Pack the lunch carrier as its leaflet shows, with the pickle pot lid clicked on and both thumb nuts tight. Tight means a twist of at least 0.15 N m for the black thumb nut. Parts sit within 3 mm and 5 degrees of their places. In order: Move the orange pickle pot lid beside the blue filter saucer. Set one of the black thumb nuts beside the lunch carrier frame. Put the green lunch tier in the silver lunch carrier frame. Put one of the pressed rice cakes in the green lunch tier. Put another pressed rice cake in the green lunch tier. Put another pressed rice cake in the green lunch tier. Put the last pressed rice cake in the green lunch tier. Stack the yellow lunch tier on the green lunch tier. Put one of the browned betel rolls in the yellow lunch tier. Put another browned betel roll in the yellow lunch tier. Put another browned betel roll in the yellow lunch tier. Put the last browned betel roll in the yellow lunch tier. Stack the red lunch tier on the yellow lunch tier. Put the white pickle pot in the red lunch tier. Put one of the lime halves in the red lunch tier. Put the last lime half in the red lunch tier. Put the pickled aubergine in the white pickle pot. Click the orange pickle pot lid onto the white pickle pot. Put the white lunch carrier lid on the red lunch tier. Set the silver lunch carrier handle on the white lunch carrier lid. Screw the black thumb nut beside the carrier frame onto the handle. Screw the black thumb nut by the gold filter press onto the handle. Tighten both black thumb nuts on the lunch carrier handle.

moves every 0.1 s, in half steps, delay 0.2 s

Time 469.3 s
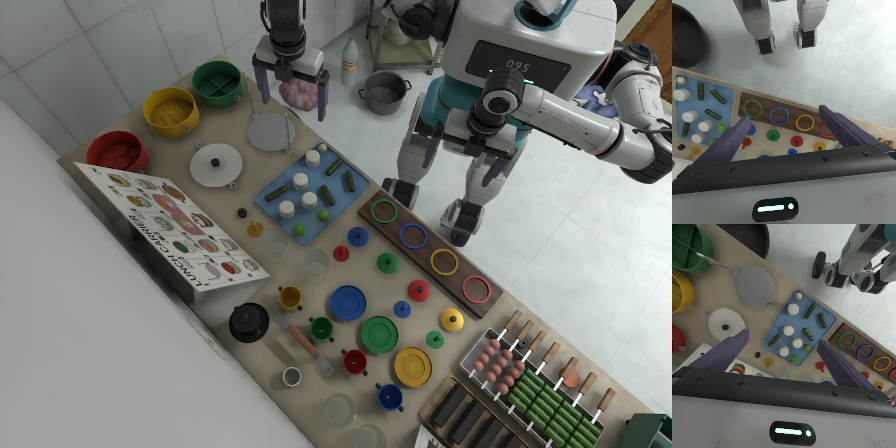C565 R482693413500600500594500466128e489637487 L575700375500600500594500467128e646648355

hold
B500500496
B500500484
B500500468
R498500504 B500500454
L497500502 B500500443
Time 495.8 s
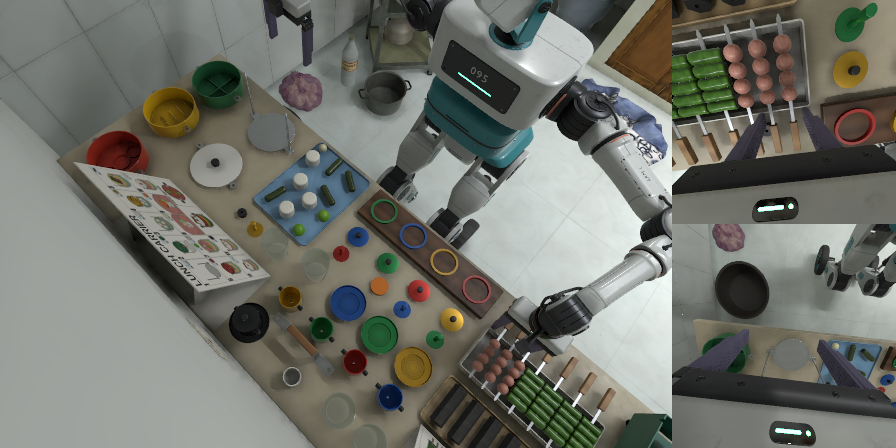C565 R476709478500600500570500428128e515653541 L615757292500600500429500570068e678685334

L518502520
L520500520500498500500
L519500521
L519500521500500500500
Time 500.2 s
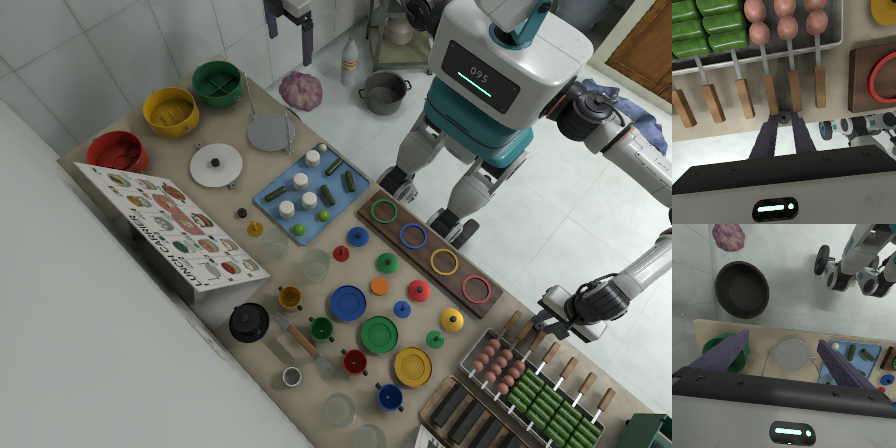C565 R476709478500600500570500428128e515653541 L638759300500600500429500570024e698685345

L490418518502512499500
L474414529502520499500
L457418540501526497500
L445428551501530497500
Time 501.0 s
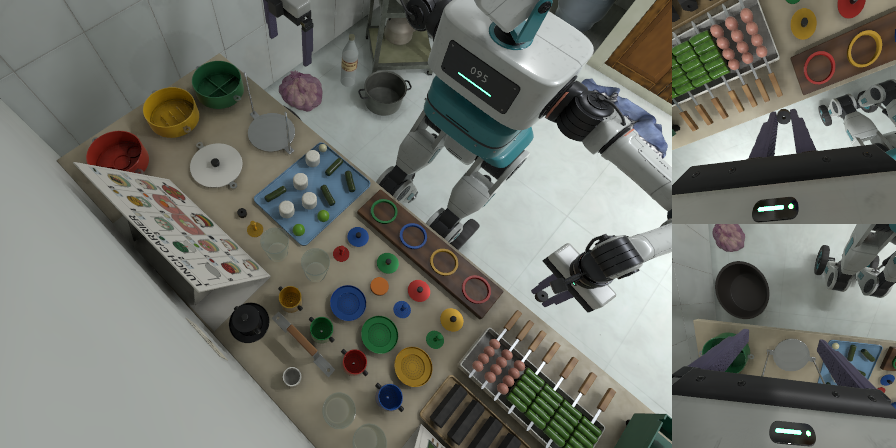C565 R476709478500600500570500428128e515652541 L624726314500600499451501587024e690680339

L428462564502530499500
L424466567501530502500e435470478
L425468568501530502500
L425470568501528502500
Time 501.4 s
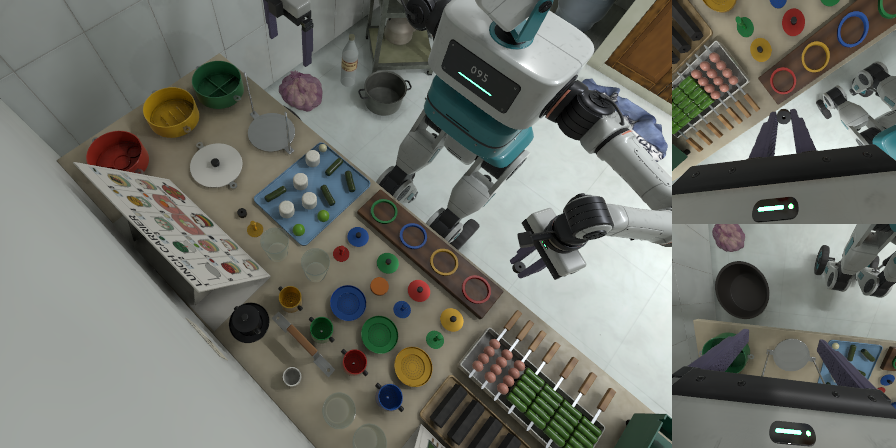C565 R476709478500600500570500428128e515653541 L608717329500600499473501596024e676675333

L424476569503528501500e424460490
L424478569503530501500e420452498
L423478568501530502500e424450505
L424482569501530502500e420456510
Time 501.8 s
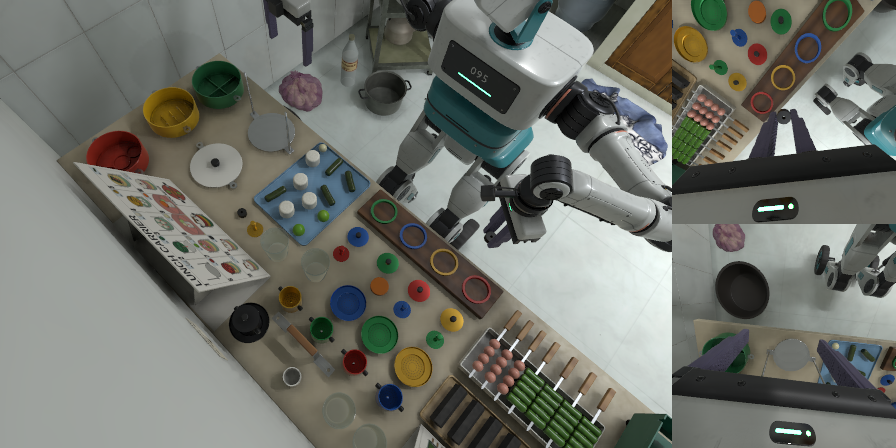C565 R476709478500600500570500428128e515653541 L591711344501600500495500600024e659666331

L424482569500530500500
L423484568500530500500
L424486569501530502500
L422488571501530502500
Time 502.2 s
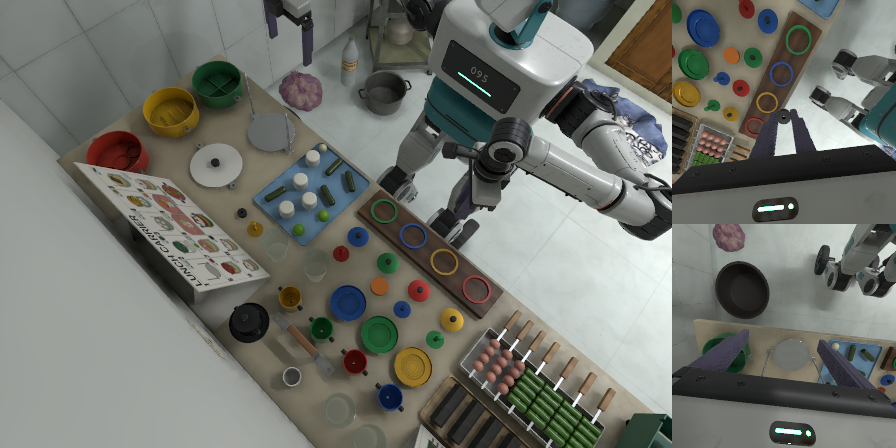C565 R476709478500600500570500428128e515653541 L574707360501600499519500598024e638658334

L422490571501530502500
L422492571501528502500e418484542
L422492571499528503500
L422494571499530503500
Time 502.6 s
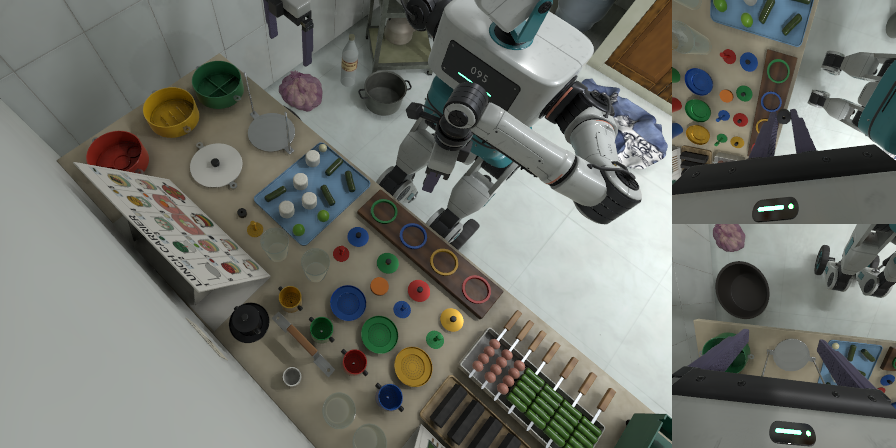C565 R476709478500600500570500428128e515653541 L557704375501600500541499591024e618654343

L424496569501530502500
L424496567501528502500
L428498562499528503500
L442500550499522503500
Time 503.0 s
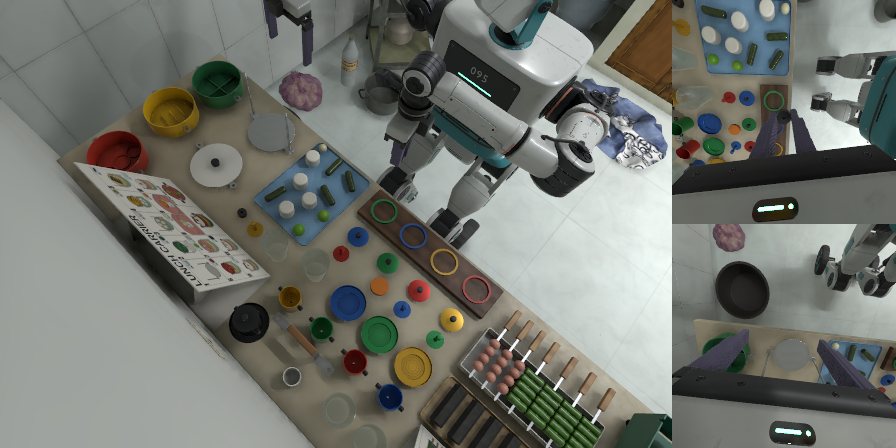C565 R476709478500600500570500428128e515653541 L540703391501600500560499580024e600653356

L460500534499514503500
L479498516499508503500
hold
hold
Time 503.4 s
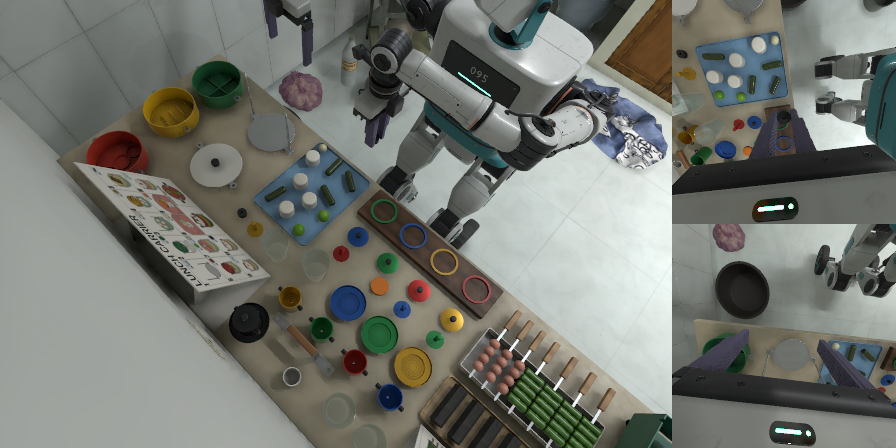C565 R476709478500600500570500428128e515653541 L529703401500600500571500570024e592653366

hold
hold
hold
hold
hold
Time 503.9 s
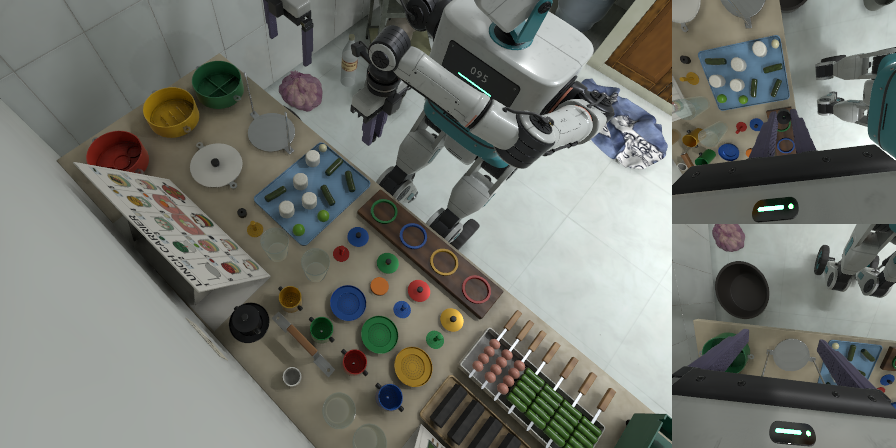C565 R476709478500600500570500428128e515653541 L528703401500600499572501570024e592653366

hold
B500500498
B500500491
B500500482
B500500472
R501500502 L499500503 B500500462
B500500453
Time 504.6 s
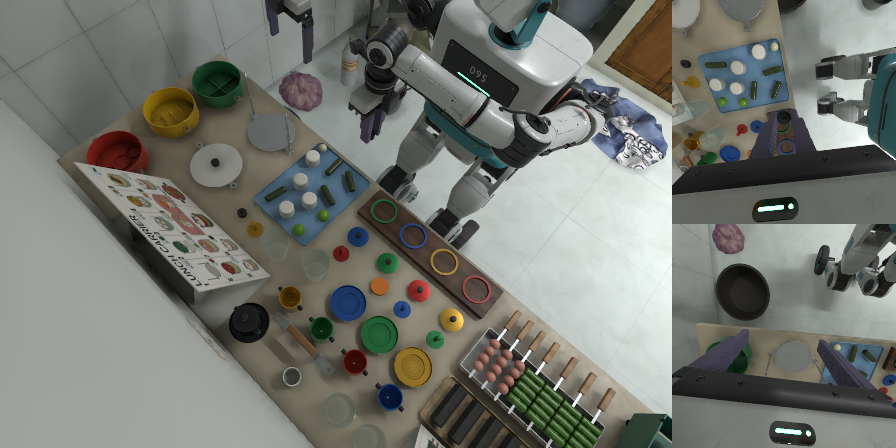C565 R477709483500600500567500426128e519653546 L526703404500600500574500567024e587653367

R499500503 B500500446
L498500501 B500500439
R501500502 B500500433
B500500429
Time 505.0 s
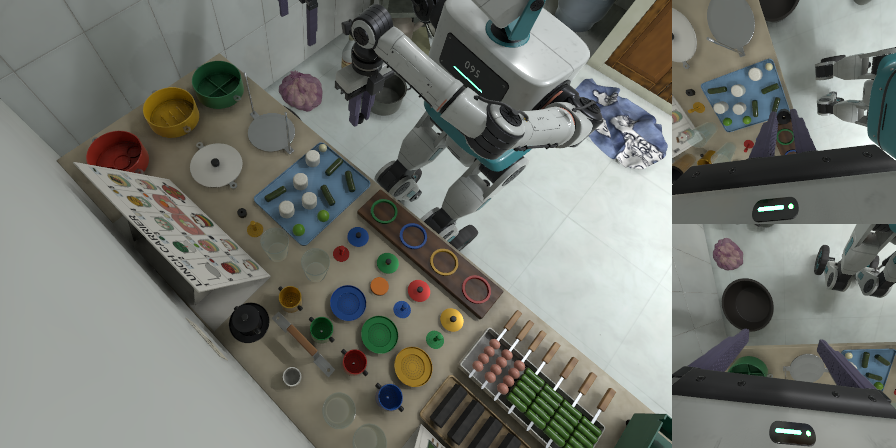C565 R482709505500600500555500416128e535653561 L519703419500600500584500555024e573653374

B500500426
B500500423
B500500421
R501500502 B500500421
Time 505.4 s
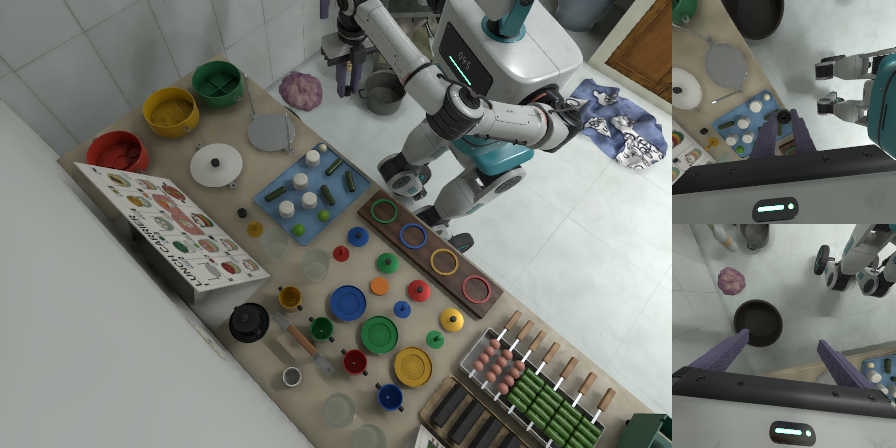C565 R496709534500600500535500406128e561653578 L513703442500600499594500535024e555653386

B500500423
R500500500 B500500426
B500500429
B500500434
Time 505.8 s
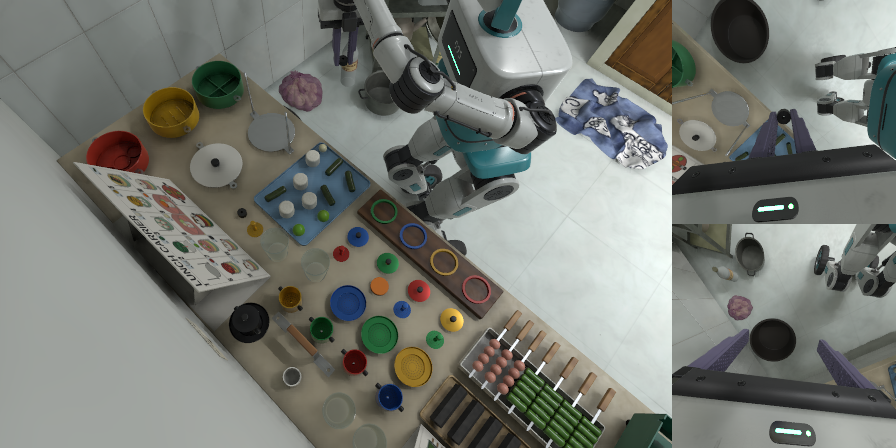C565 R518709561500600500511500401128e591654588 L512703468500600499599500511024e539653403

B500500440
B500500448
R499500498 B500500455
B500500464
